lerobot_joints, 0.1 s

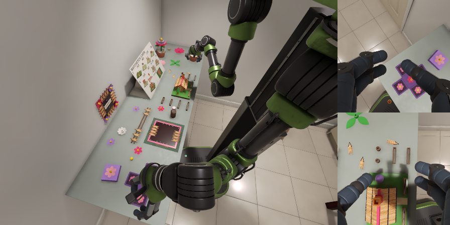R joints 83 -15 125 32 -74 97, 165 -613 254, -9 -48 -87, -99 17 1, 60, tips 0 -39 145, 12 38 147, -12 38 147. L joints 33 5 136 40 -104 104, 482 399 421, 43 30 -85, 57 -82 0, 20, tips 0 19 145, 12 -18 147, -12 -18 147. Torso joints 816. Base. Camera 418 459 935, -5 -61 -79, -100 2 5
{"right_j1.pos": 83.0, "right_j2.pos": -14.7, "right_j3.pos": 125.0, "right_j4.pos": 31.7, "right_j5.pos": -74.1, "right_j6.pos": 97.0, "right_grip.pos": 47, "right_thumb_x.pos": 0.0, "right_thumb_y.pos": -39.1, "right_thumb_z.pos": 145.4, "right_index_x.pos": 11.5, "right_index_y.pos": 37.8, "right_index_z.pos": 146.7, "right_middle_x.pos": -11.5, "right_middle_y.pos": 37.6, "right_middle_z.pos": 146.6, "left_j1.pos": 32.5, "left_j2.pos": 4.9, "left_j3.pos": 136.4, "left_j4.pos": 40.1, "left_j5.pos": -104.0, "left_j6.pos": 103.9, "left_grip.pos": 16, "left_thumb_x.pos": 0.0, "left_thumb_y.pos": 19.1, "left_thumb_z.pos": 145.5, "left_index_x.pos": 11.5, "left_index_y.pos": -17.6, "left_index_z.pos": 146.8, "left_middle_x.pos": -11.5, "left_middle_y.pos": -17.6, "left_middle_z.pos": 146.8, "t1.pos": 816.2, "forward.pos": 0.0, "left.pos": 0.0, "turn_left.pos": 0.0}

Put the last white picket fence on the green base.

{"right_j1.pos": 82.9, "right_j2.pos": -14.8, "right_j3.pos": 125.4, "right_j4.pos": 31.8, "right_j5.pos": -73.9, "right_j6.pos": 96.8, "right_grip.pos": 47, "right_thumb_x.pos": 0.0, "right_thumb_y.pos": -39.6, "right_thumb_z.pos": 145.3, "right_index_x.pos": 11.5, "right_index_y.pos": 37.8, "right_index_z.pos": 146.6, "right_middle_x.pos": -11.5, "right_middle_y.pos": 37.8, "right_middle_z.pos": 146.5, "left_j1.pos": 32.5, "left_j2.pos": 4.9, "left_j3.pos": 136.4, "left_j4.pos": 40.1, "left_j5.pos": -104.0, "left_j6.pos": 103.9, "left_grip.pos": 16, "left_thumb_x.pos": 0.0, "left_thumb_y.pos": 19.4, "left_thumb_z.pos": 145.6, "left_index_x.pos": 11.5, "left_index_y.pos": -17.9, "left_index_z.pos": 147.2, "left_middle_x.pos": -11.5, "left_middle_y.pos": -18.0, "left_middle_z.pos": 147.2, "t1.pos": 816.2, "forward.pos": 0.0, "left.pos": -0.1, "turn_left.pos": 0.0}
